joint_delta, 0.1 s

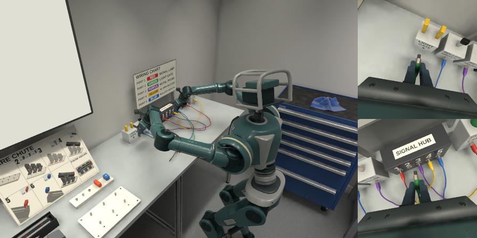R joints 105 26 -106 73 -101 69 60, 661 -166 982, 51 -9 -85, -16 -99 0, 13. L joints 104 31 -104 75 -103 68 57, 663 203 980, 52 7 -85, 16 -99 1, 13. Torso joints 330. Base. Camera -227 991 1774, 51 -69 -52, -80 -60 0

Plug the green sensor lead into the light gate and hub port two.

R456472502443495446441487 L458481498447503443437487 B500500500
